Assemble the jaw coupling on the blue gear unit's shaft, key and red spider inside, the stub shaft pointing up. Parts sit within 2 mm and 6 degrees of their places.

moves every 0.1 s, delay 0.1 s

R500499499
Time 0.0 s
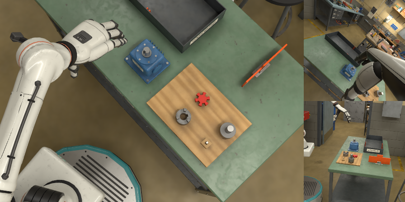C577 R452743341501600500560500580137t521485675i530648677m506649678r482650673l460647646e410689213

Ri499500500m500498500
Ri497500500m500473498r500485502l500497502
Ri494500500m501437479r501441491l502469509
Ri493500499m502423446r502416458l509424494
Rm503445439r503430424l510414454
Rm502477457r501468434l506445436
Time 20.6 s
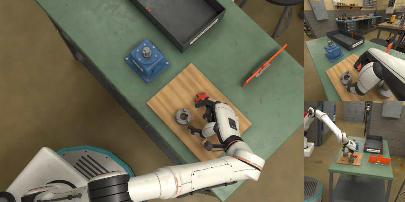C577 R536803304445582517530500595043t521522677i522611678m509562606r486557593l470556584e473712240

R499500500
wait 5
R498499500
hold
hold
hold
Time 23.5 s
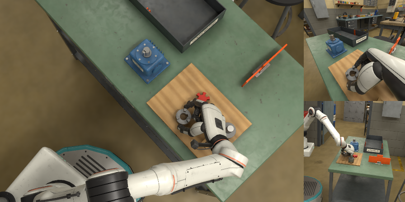C577 R528815306445582517530500595036t522527677i522606678m509562606r486557593l470556584e472711242

Rt500499500i500495500
Rt500505499i500495499
Rt501516497i501486497m500500496r500501497l501500497
Rt502526495i503476494m500499495r500500496
Rt502528494i503473493r500500496l501501496
Rt502528494i503473493m500500495r500500496l501501496
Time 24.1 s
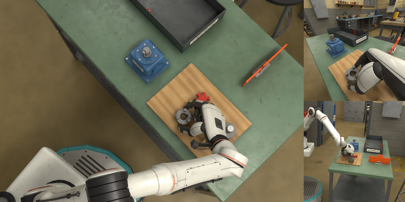C577 R528815306445582517530500595032t522529676i522602678m509562602r486557590l470556582e472711242

Rm500500495r500500496
Rr500501496l501501497
Rm500500496r500501496l500501497
Rm500500496r500501496l500501497
hold
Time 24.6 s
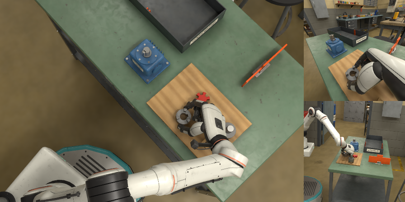C577 R527815306445582517530500595031t522529676i521602678m509562595r486558584l470558576e472711242

R499498499m500501496r499501497l500501497
R499495499
R499485499
R499473500500501500500m500502498r500502498l500501499
R499461500500507500500
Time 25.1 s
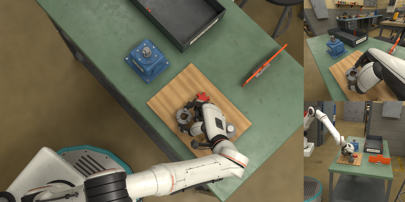C577 R527811306445582517530500595032t521530676i521602678m509563590r486559581l469559573e471710241

R498454501499514501500
R494454503497521502500
R491462506495524503500
R489469508495524503500
R488474509495523502500
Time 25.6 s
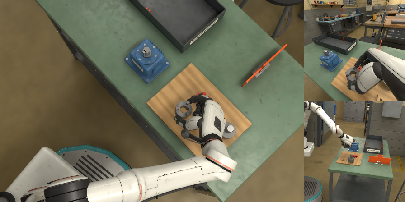C577 R525790309450581531560506580033t521530676i521602678m509564589r486560580l469560572e452697237

R486479510494520501500
R486483511494519500500
R488487511495518500500
R488490509495516500500
R489492508496515499500
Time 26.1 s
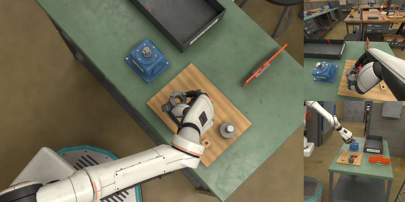C577 R519782315462583540585514551033t521530676i521602678m509564589r486560580l469560572e429690234

R490492508497514498500
R491493507497513498500
R491494507498512499500
R491495507499511499500
R491496506499510498500
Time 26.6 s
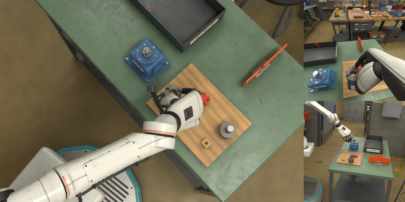C577 R514779319474586544595515527033t521530676i521602678m509564589r486560580l469560572e417688229

R491496507499509498500
R491496508499509499500
R491497508500509500500
R491497508500508500500
R490498508499508501500
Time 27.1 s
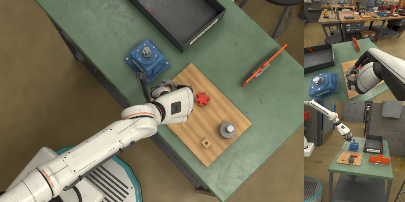C577 R510779324484587547599513509033t521530676i521602678m509564589r486560580l469560572e411688226

R491498508499508501500
R491497508499509501500
R491497508498509500500
R491498508497511500500
R491499508497513500500
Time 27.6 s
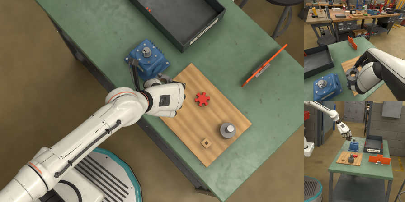C577 R506778328492588547599513492033t521530676i521602678m509564589r486560580l469560572e411688225

R491498508497515499500
R490498508497517498500
R488498510497519497500
R487499511497522496500
R485499514498524494500
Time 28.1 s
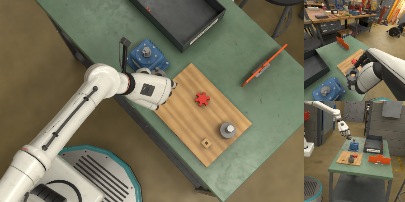C577 R501778333510590542591508460033t521530676i521602678m509564589r486560580l469560572e414688229

R482500516499525493500
R481500518500525494500
R480501519501525494500
R479501521501526494500
R478502522502526495500
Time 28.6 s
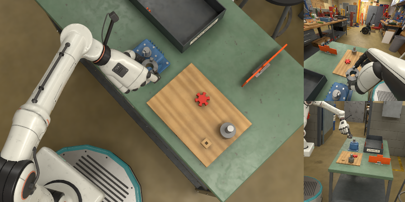C577 R493778342539587530563498422033t521530676i521602678m509564589r486560580l469560572e419691249

R477502524503527495500
R477503525504526495500
R477504527504522496500
R479505526503516498500
R484506521502510500500
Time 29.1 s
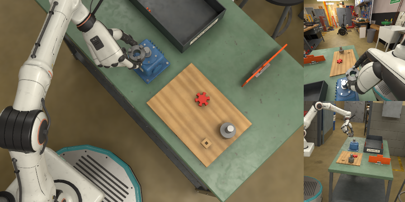C577 R482779356558581513522500402033t521530676i521602678m509564589r486560580l469560572e420704278

R491508516
R497506508
R500502502
hold
hold
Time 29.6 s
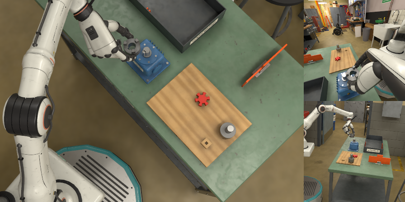C577 R478782362558581510516501401033t521530676i521602678m509564589r486560580l469560572e420711287

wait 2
R500498498
R501499497
hold
R501498498
hold
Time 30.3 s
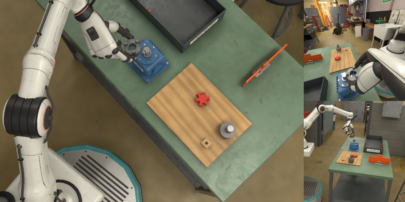C577 R479782361558581510516501401033t521530676i521602678m509564589r486560580l469560572e420711287

hold
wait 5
R504498498
R509498499501501500500
R515499500
R518499500
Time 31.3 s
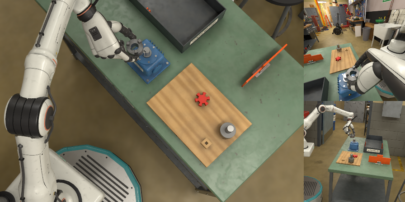C577 R481782362558581510515502401033t521530676i521602678m509564589r486560580l469560572e421711287

R519500500
R518500500501500500500
R512501500
R507501499
hold
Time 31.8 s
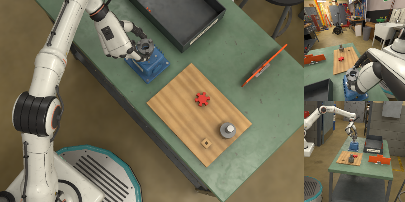C577 R490783362558581511515502401033t521530676i521602678m509564589r486560580l469560572e425713289

R500499498
hold
R500498499
hold
Rt504528493r499501500
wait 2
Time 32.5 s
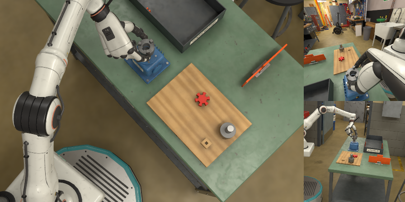C577 R491784362558581511515502401033t521530676i521602678m509564589r486560580l469560572e425713289

R500499498
R500501498
R500502498
R499503499
R499503499
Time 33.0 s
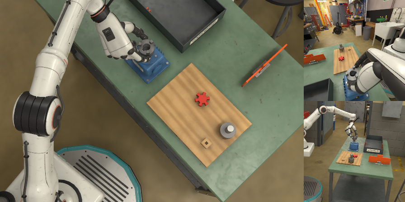C577 R491785362558581511515502401032t521530676i521602678m509564589r485561580l469560573e425713289

R500503498
R500503498
R500503498
R500503498
R500503498
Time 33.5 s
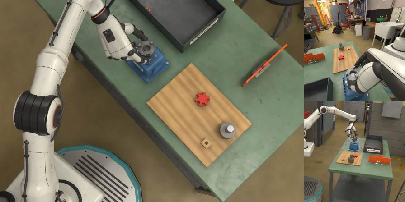C577 R491788362558581511515502401032t522530676i521602678m509564589r485561580l469560573e425714289

R500503498
R500503498
R500503498
R500503498
R500503498
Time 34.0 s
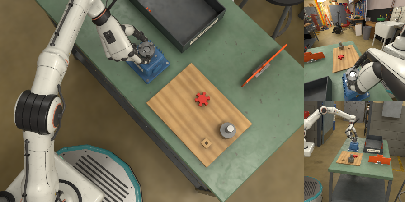C577 R491791362558581511515502401033t522530676i521602678m509564589r485561580l469560573e425715290

R500503498
R500502498
hold
Rt501528494
hold
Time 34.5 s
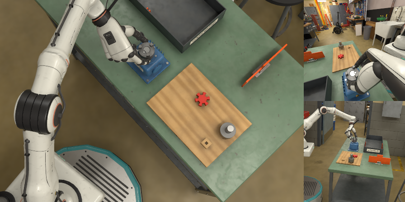C577 R491792362558581511515502401033t522529676i521602678m509564589r485561580l469560573e425715290

hold
Rt501515498i502487498
R500499499t500501500i500501500
Rt500499500
Rt500499500i500501500
Rt500498500i500501500
Ri500501500
Ri500501500
Ri500501500
R500497498t500498500i500502500m500499502r500499501l500499501
R498492497501498500500t500496500i500505500m500499507r500499502l501497504
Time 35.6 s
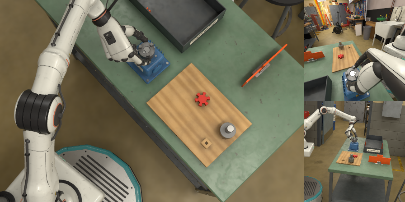C577 R491792363558581511515502401038t522526677i521605678m509564589r485561580l469560573e425715290

R497485495502496500500m500497510r501497509l501496506
R498477490502493499500m500498511r501498506l500499506
R501471483502491499500m500500508r500499504l501499503
R511472474502489501500m500500506r500500503l501500502
R522478468502487504500t499500500l501500502
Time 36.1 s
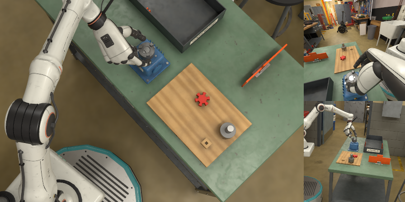C577 R490783359557580519525505403042t522522677i521610678m509562602r486558587l469557579e423706281

R528487468501485507500r500500503l500500502
R528492470501483508500r500500503l500500502
R526496473502483508500r500500503l500500502
R525497475502483508500r500500503l501500502
R524498476503482508500l501500502
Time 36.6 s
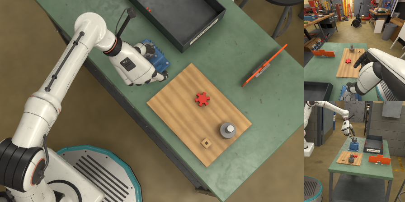C577 R503777345540584537552513415042t521522677i521610678m509561605r486557592l469556582e423693254

R522499478504482507500
R519500479505482505500l500499501
R517500480506482504500
R515500481507483502500
R515500482508484500500
